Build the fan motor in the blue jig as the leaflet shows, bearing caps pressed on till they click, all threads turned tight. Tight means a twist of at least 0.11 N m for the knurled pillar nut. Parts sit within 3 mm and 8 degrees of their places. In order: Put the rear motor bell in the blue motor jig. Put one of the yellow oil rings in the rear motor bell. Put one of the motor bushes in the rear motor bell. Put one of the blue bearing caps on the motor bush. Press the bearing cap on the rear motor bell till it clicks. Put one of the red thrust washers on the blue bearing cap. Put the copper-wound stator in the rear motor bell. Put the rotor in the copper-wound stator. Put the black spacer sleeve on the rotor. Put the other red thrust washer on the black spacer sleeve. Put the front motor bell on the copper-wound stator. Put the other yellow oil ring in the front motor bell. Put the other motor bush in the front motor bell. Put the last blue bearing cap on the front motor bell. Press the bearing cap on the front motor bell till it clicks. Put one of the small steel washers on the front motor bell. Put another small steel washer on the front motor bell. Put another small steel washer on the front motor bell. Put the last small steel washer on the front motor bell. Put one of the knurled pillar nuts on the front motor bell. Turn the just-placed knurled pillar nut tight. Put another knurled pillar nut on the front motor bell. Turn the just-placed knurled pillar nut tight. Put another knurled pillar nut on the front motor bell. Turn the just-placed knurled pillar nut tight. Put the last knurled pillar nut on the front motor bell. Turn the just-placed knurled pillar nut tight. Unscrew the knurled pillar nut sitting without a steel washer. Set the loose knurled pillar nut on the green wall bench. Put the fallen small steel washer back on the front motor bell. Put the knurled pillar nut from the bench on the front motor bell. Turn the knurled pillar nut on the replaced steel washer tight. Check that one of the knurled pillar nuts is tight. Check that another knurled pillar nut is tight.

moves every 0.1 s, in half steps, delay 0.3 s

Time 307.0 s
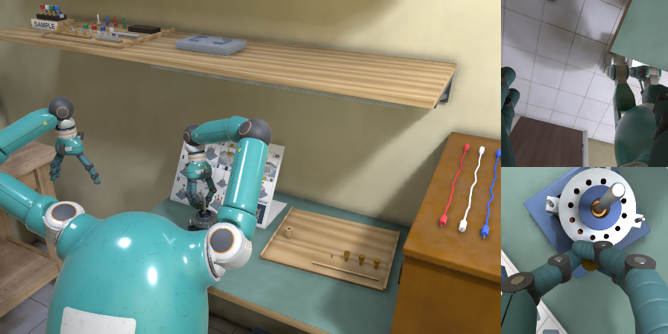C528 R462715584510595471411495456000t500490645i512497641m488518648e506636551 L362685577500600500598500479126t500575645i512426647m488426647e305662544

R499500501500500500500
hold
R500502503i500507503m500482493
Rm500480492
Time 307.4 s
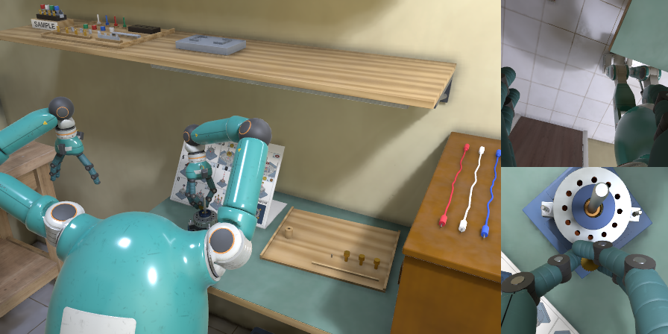C528 R462714584510595470410496456000t500490645i512497642m488518648e506635551 L362685577500600500598500479126t500575645i512426647m488426647e305662544

R500500500500500500500
Rt500507497i500504502m500482493
hold
hold
R500500500
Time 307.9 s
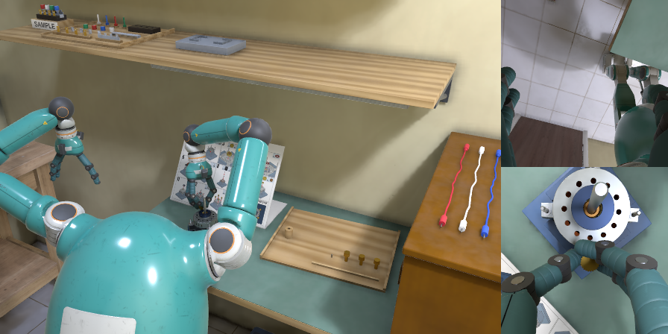C528 R462714583510595470410496457002t500490645i512499643m488517648e506635551 L362685577500600500598500479126t500575645i512426647m488426647e305662544

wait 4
R498502504t500504498i500502501m500490496
R498504507500492503500t500501500i500501500m500499500e509516510
R498504507496454514500t500499500i500502500m500501500
R498504507491414526500t500497500i500503501m500503500
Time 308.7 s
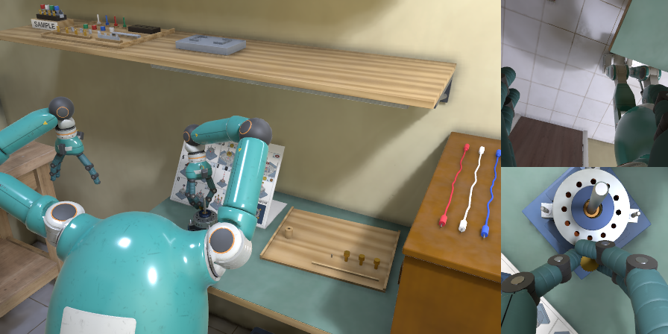C528 R462714583510595470410495456002t500490645i512499643m488518648e506635551 L362685577500600500598500479126t500575645i512426647m488426647e305662544

R497504505488394532500t500496500i500504501m500504500
R496504504488392532500t500493500i500512501m500506499
R497504503488390532500t500491500i500519502
R496502501487388533500i500521502m500500499e513530512
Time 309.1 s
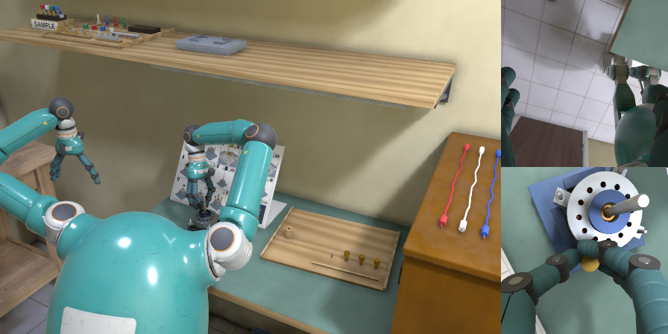C528 R462715584510595471455478413010t500486645i512504644m488521648e511642554 L362685577500600500598500479126t500575645i512426647m488426647e305662543

R497500500487390533500i500517502
R499500499487392533500i500505501e512526511
R500500500487392533500i500498501
R499500499488390535500
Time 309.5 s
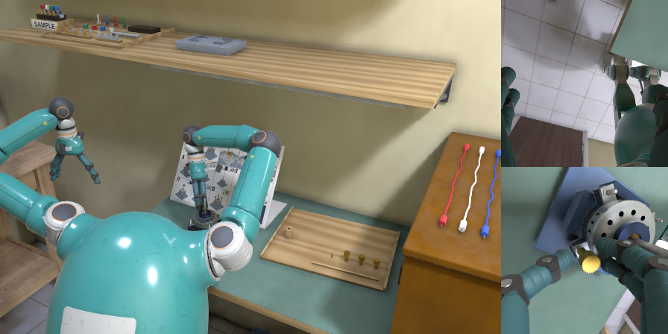C528 R461715585510595471529469409029t500478645i512524646m488523647e514649558 L362685577500600500598500479126t500575645i512426647m488426647e305662544

R499502499488390535500
R500500497488392532500e508528509
R500500497488392532500
R500500497488390532500
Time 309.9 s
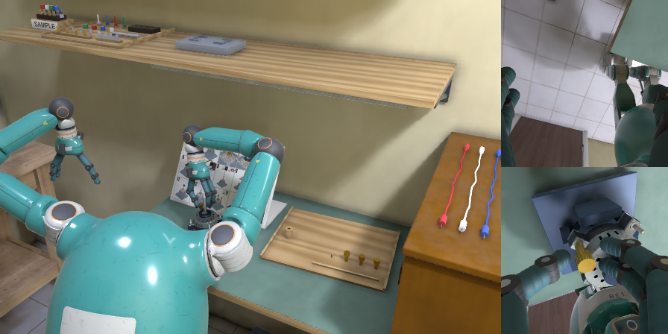C528 R461715584509595471591480464028t500478645i512522647m488522647e517656560 L362685577500600500598500479126t500575645i512426647m488426647e305662543

R500500497488392532500e505522506
R500500497487392533500t500504500i500496500m500495500e503512503
R500500500487390533500i500495500e501500499
R500500500488392535500t500504500i500495500m500494500e503504500
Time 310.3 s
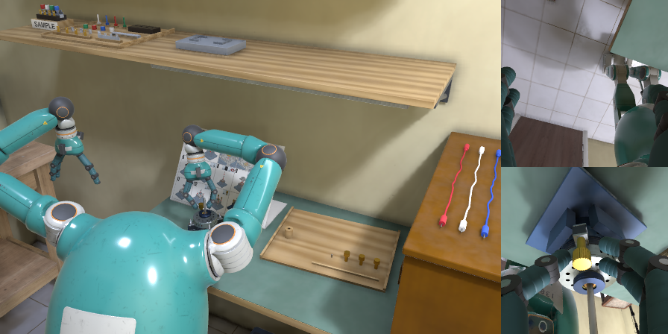C528 R461715584510595471585507552027t500478645i512522647m488522647e518662562 L362685577500600500598500479126t500575645i512426647m488426647e305662543

R501498499488392535500t500504500i500495500m500494500e503502500
R504500499488390532500t500504500i500495500m500494500e503504500
R503500500488390532500t500504500i500495500m500494500e500500500
R501502501490400531500t500499500i500499500m500494500e503504500
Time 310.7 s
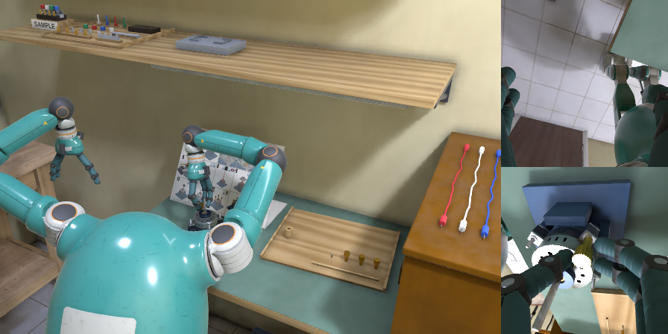C528 R461715584510595471517527595016t500483645i512516647m488515647e519663562 L362685577500600500598500479126t500575645i512426647m488426647e305662544

R500500500493438519500m500494500
R501500499497482505500m500494500
R500500500504534489500t500504499i500495498m500498499
R499500499509574476500t500509497i500491497m500496497e496476493
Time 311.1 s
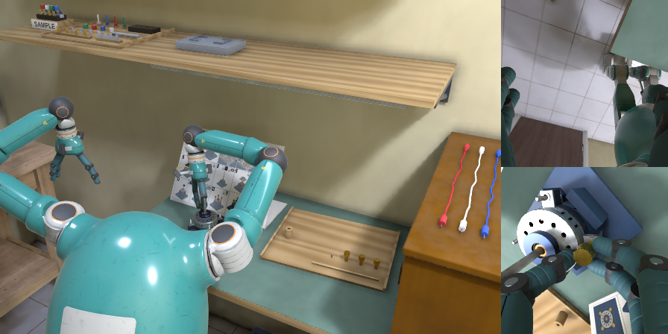C528 R461715584510595471459530586013t500483646i512516648m488509647e519663562 L362685577500600500598500479126t500575645i512426647m488426647e305662544

R499500499510590472500t500512496i500489496m500494496
R500498500513586475500t500509497i500491497m500496498
R500498500525554492500t500506498i500493498m500499500
R500496497538520507500t500507497i500492497e543470467
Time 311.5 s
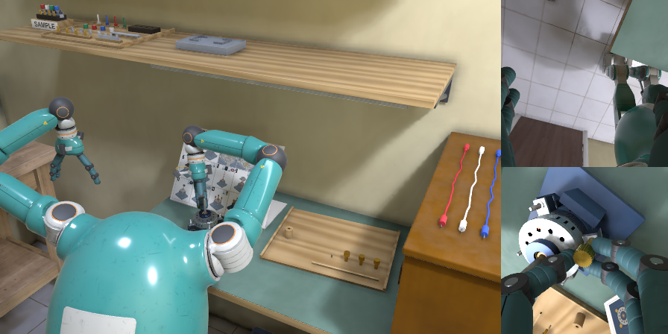C528 R461715583510595471511528595006t500486645i512514647m488504645e518660561 L362685577500600500598500479126t500575645i512426647m488426647e305662544

R500496494545502511500t500509497i500491497m500499500
R500496494545498511500t500510496i500490496m500498499e553490466
R500496497528498507500t500509496
Rt500509496i500488495m500498499
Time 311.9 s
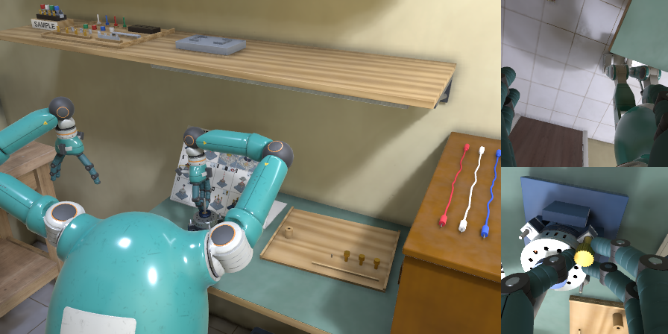C528 R461715583505600492526506596006t500486645i512514647m488504645e525654555 L362685577500600500598500479126t500575645i512426647m488426647e305662544

hold
Rm500499500
Rt500512495i500485494m500497499
R498502504500504500500t500522489i500478490m500490495
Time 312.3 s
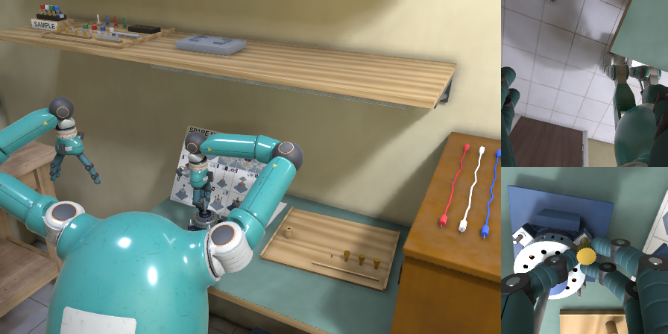C528 R461715582502600504526496597004t500487644i512514647m488502644e529654553 L362685577500600500598500479126t500575645i512426647m488426647e305662544

R497504503500514500500t500529482i500471485m500485491
R497504503503542500500t500529482m500488493
R498502504503568500500t500527483m500488492
R497502505500580500500t500526484i500470484e486482499
R497502505500580500500m500489493
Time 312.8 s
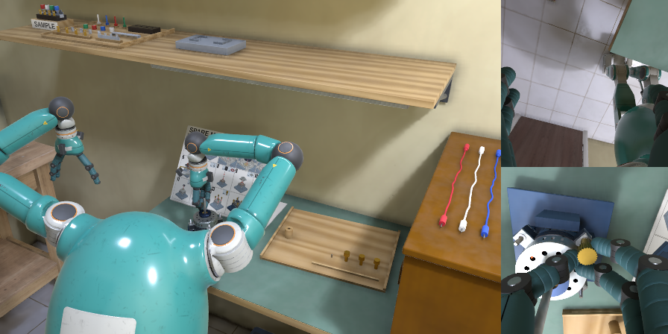C528 R461715582502600504534496594000t500489644i512514647m488496641e529654553 L362685577500600500598500479126t500575645i512426647m488426647e305662544

R498502507500562500500
R500502506500542500500i500473486m500488493
R500500506500532500500t500526485i500471485m500487492
R500500506500530500500
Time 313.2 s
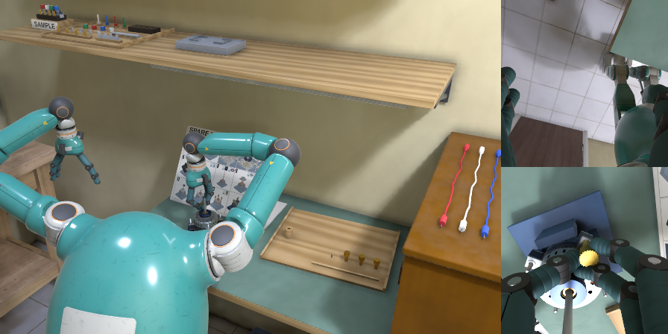C528 R461715583504600503580495559000t500490643i512513647m488496641e527651553 L362685577500600500598500479126t500575645i512426647m488426647e305662544

R500500506500530500500
R500502506500530500500
R500502506499530499500i500473486
R501500504499530499500e490488498
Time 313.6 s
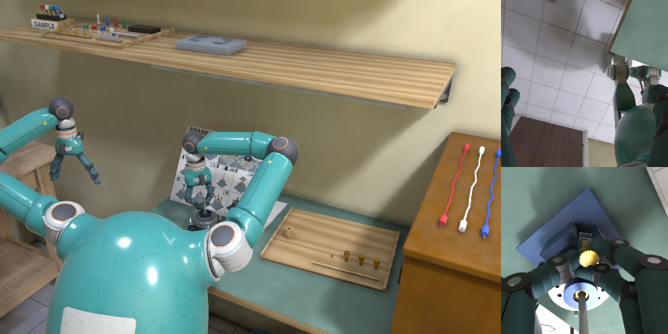C528 R460715583504600502591495540000t500489643i512512647m488496641e526650553 L362685577500600500598500479126t500575645i512426647m488426647e305662543

R501500504499530499500
R498500504500530500500
R500500500500500500500m500485491
hold
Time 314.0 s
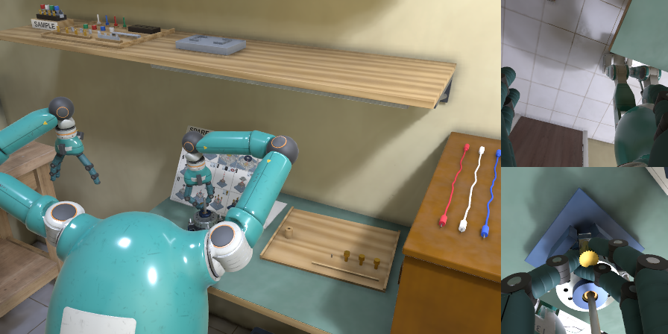C528 R461715583505600501598495521000t500490643i512512646m488497641e525648552 L362685577500600500598500479126t500575645i512426647m488426647e305662544

hold
hold
hold
hold
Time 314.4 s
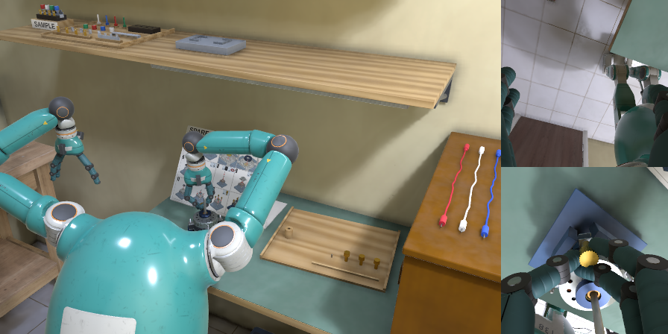C528 R460715583504600502598495521000t500490643i512512647m488496641e526648552 L362685577500600500598500479126t500575645i512426647m488426647e305662544

R500498506497512500500
R498498507496524498500t500525486m500485490
R498498507497528497500
R497496505499526499500
R498496504500516500500
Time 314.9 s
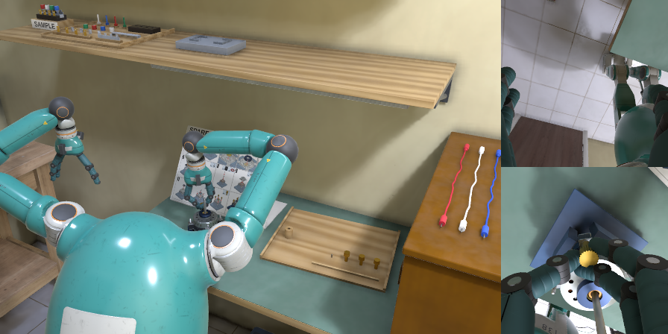C528 R460715583505600500599495513000t500489643i512512647m488497641e525648552 L362685577500600500598500479126t500575645i512426647m488426647e305662544

hold
hold
Rm500483489
hold
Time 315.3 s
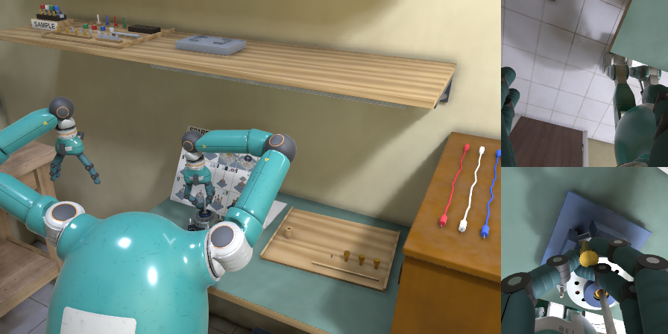C528 R460715583505600500600495502000t500490643i512512647m488497641e524648552 L362685577500600500598500479126t500575645i512426647m488426647e305662544

hold
hold
R500500500500500500500
hold
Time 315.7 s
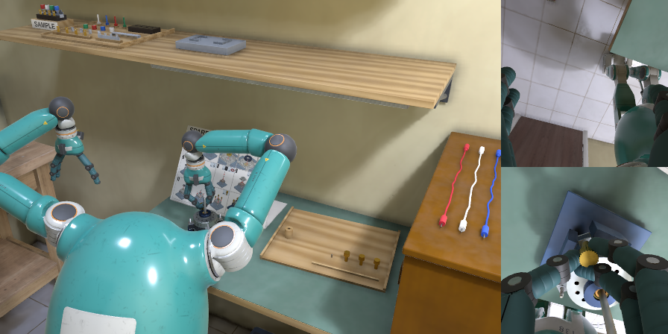C528 R460715583505600500600495502000t500490643i512512647m488497641e524648552 L362685577500600500598500479126t500575645i512426647m488426647e305662544

hold
hold
R500500500500500500500m500483488
hold
